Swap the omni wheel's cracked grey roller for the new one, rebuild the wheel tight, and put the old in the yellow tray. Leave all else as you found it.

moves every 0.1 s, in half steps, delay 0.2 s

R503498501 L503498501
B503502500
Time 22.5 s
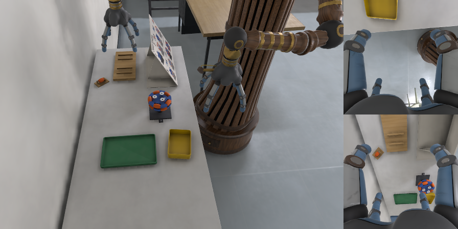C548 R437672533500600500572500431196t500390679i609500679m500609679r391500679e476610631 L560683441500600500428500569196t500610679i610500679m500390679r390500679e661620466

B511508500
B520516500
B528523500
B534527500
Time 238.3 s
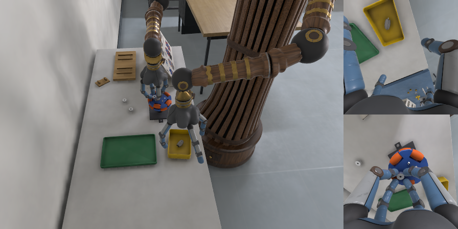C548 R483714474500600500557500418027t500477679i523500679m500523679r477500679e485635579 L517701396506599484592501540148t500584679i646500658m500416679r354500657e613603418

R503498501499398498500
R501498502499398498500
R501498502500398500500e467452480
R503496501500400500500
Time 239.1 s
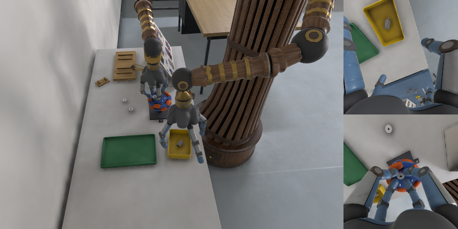C548 R483714474499600500582500557027t500477679i523500679m500523679r477500679e471616575 L517702396506599484592501540148t500584679i646500658m500416679r354500657e613603418

R501506502499422498500t500506500i496500501m500494500r505500500e488470479
R501504502500442500500i495500500r506500500
R501500502500468500500t500502498i496500498m500497498r503500498
Rt500507495i490500494m500490493r510500494
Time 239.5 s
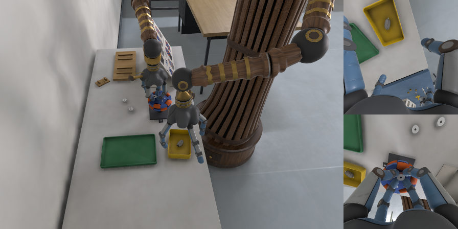C548 R482716474500600500535500594020t500481680i520500680m500520680r480500680e468609572 L517701396506599484592501540148t500584679i646500658m500416679r354500657e613603418

Rt500510493i486500491m500485490r515500491
Rt500512493i484500490m500484490r516500490
R503496501500508500500t500509495i488500493m500487493r513500493
R503496501500542500500
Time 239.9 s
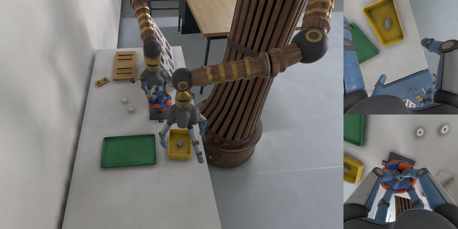C548 R482716474500600500531500595017t500482678i518500678m500519678r482500678e468609572 L517702396506599484592501540148t500584679i646500658m500416679r354500657e613603418

R503496501500580500500
R503496503500596500500t500510494i486500492m499485492r514499492
R503496503501598502500t500512493i484501490m499483490r517499490e519534506
R503496501501598502500t500514492i482501489m499481489r519499489
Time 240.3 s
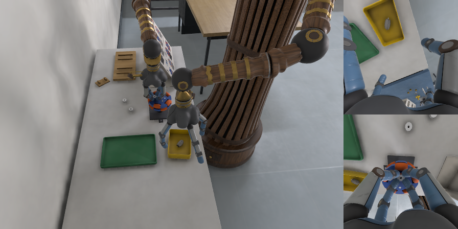C548 R483716474501600500574500567017t500482678i519499678m501518678r482500678e471615574 L517701396506599484592501540148t500584679i646500658m500416679r354500657e613603418

R503496501500600500500m499482489
R503496503500602500500r518499489
R503496503500602500500
R503496501500602500500e530536500
